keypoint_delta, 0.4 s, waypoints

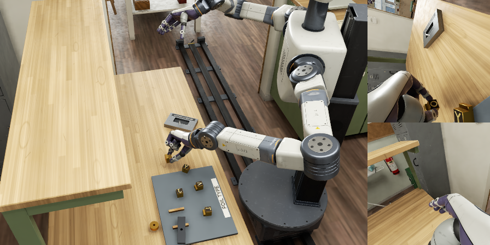R -54 738 1382, -43 64 -64, -80 6 60, 96, tips 15 -12 123, 21 106 124, 4 106 125, -13 107 122, -28 104 102. L -44 953 896, -58 80 -18, 31 0 -95, 6, tips 15 -32 125, 15 -61 126, 7 -45 63, -10 -42 56, -22 -42 51. Base. Camera 1004, 0 66 75, 100 0 0

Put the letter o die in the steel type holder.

R500500500 L471458559580540521575539506t501484495i503516495m500500500r500500500l501501501 B500500500
